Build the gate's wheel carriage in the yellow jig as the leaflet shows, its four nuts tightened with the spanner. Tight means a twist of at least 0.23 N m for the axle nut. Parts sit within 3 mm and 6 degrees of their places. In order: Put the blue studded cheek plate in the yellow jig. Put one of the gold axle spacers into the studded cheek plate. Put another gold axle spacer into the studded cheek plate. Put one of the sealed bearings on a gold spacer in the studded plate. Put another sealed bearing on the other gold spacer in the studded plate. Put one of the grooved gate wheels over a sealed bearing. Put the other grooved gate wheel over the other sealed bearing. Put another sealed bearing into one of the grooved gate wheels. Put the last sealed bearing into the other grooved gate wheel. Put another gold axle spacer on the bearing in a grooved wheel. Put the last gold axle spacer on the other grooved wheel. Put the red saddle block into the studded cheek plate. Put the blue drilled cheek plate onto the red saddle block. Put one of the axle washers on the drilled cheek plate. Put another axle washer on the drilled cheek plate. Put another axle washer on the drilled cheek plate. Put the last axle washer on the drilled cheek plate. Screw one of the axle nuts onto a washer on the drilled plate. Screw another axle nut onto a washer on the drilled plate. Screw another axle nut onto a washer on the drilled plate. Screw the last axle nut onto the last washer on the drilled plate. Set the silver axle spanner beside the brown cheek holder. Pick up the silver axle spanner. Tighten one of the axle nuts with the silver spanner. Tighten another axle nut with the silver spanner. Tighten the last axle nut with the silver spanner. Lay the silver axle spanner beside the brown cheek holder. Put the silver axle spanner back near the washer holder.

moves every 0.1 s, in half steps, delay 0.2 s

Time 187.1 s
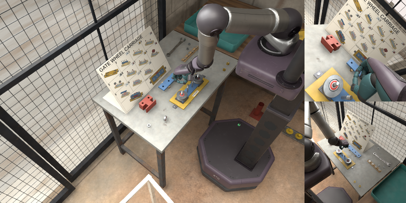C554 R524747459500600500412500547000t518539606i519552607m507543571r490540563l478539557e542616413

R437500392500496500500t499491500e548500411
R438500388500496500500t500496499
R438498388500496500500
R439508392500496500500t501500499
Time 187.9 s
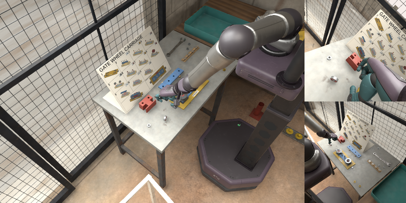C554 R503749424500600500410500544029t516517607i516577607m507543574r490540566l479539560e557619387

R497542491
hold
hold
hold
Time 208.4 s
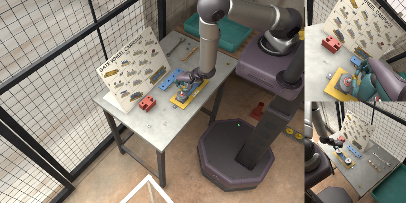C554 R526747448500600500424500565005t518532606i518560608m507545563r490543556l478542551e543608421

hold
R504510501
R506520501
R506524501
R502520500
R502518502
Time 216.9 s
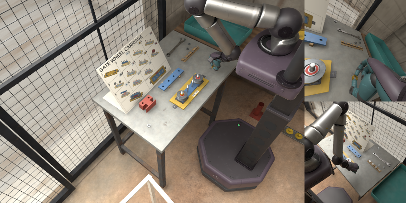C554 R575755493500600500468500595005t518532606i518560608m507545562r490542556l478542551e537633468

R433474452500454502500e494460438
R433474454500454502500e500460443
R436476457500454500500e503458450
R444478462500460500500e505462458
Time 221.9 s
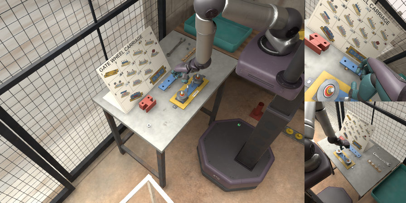C554 R524747463501600500425500566013t517527606i517567608m506543574r490541566l478539560e541610426

R388506440e523548388
R388504440500502502500e531568378
R388504440
R394504441
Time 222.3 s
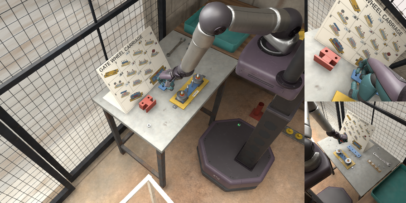C554 R502748452501600500426501567013t517527606i517567608m506543574r490541566l478539560e544614410

R406502447
R432500460
R463498477
hold
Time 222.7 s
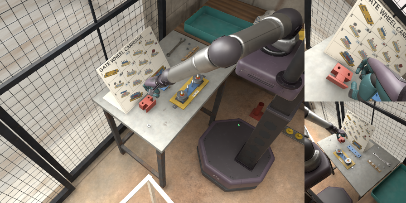C554 R485749443501600500426501568013t517527606i517567608m506543574r490541566l478539560e551632388

hold
hold
hold
Rt500498504i500504505m500500504
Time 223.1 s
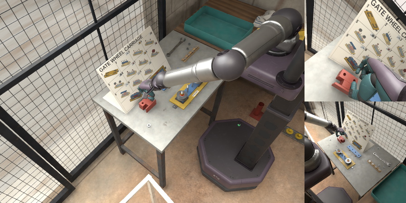C554 R478749439500600500426500567013t517527606i517567608m506543574r490541566l478539560e554638384

Rt501488514i498515515m499505522
Rt500473517i504530516m498527543
Rt500468512i506532509m498552544
Rt499475503i507521501m501555527
Rt498487499i504509499m502535507
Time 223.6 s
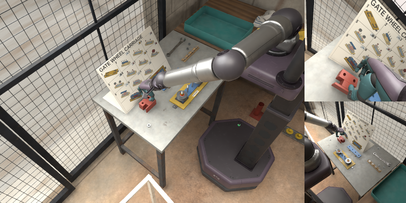C554 R478749439500600500426500567037t518514620i516584623m505549599r490541566l478539560e554638384

Rt498494499m502517500
hold
hold
hold
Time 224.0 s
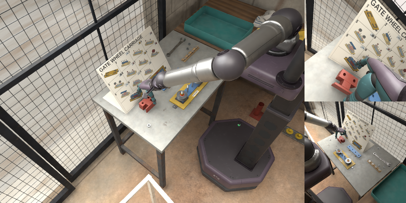C554 R478749439500600500426500567096t516489623i523606624m506603625r490541566l478539560e554638384

R502524500t500506501i500494501m500493500
R502546500t500511501i500488501m500488500
R502556500498502500500t500514501i500487501m500488500
R502550500t500505501i500499500m500499500
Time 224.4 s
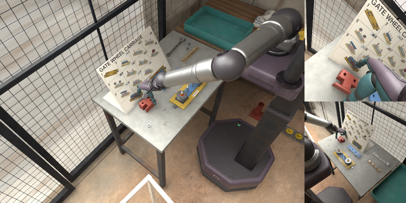C554 R478750439500600500426500567096t515489624i523604625m506605625r490541566l478539560e554639384

R504536501t500518501i500492501m500492500r500500498l501500498
R504526501t500508500i500491500m500490500r500499500l501500500
R504514501t500507499m500488500
R502508500t500506499i500493499m500488500r500500501
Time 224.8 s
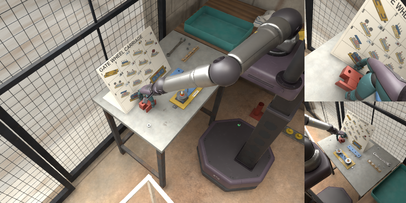C554 R478760439501600499427501568069t515508626i523591626m506592625r490541565l479539559e553647385

R502502500t499494500i500490500m500488500
Ri500489500m500489500
Rt500508499i500498500m500497499
Rt502528496i499492499m500491497r500500497l500500498
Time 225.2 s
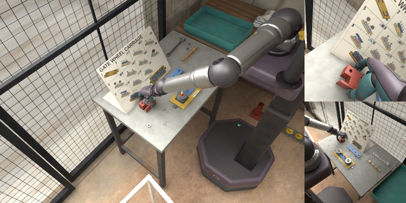C554 R478761439500600499427501568057t515508625i523580626m506580626r490540566l479539560e553648386

Rt503543490i499485497m499484494
Rt503543488i498480495m499480493r500500497l500500497
Rt504544487i498477494m499476492r500500497
Rr500500497l501501498
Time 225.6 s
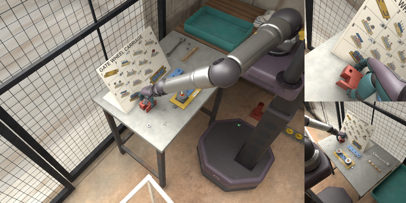C554 R478761439500600499427501568052t515512624i523578626m506578625r490540563l479539557e553649385

Rr500500497l501501498
Rt503544487r500500497l500501498
R502496500
Rr500501497l500500498
hold
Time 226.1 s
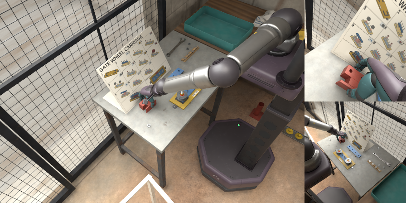C554 R478761439500600499427501568052t515512625i523578625m506578625r490540560l479540555e553649386

R504496501l500501498
hold
Rr499501499l500501498
hold
R504492501
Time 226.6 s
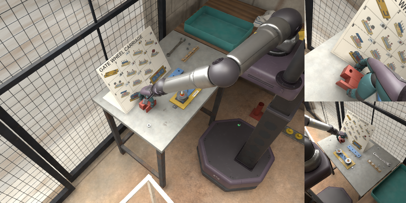C554 R478761439501600499427501568052t515512625i523578625m506578625r491541557l478541552e552648386

R504486501r500502499
R504472503502504502500
R505450505502510502500
R510434512500524502500
R521424520500540500500
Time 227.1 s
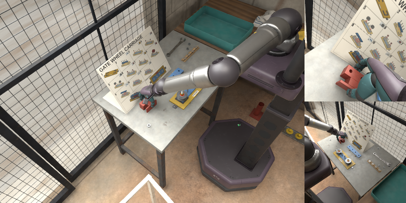C554 R478761439501600499427501568052t515511625i523578625m506578625r490543556l478542551e553648385

R528434527500558500500
R535448534502572500500
R538464537502580500500
R540470539502584500500
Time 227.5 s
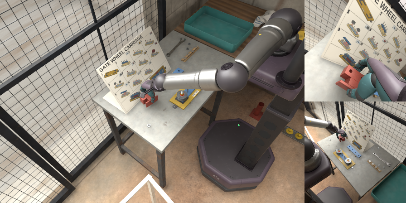C554 R480752442500600499439501579052t515511625i523578625m506578625r490543555l478542550e559649379

R540472539500584500500
R542474538500584500500e479528525
R544476538500584500500e472522532
R547476534500586500500e468510535
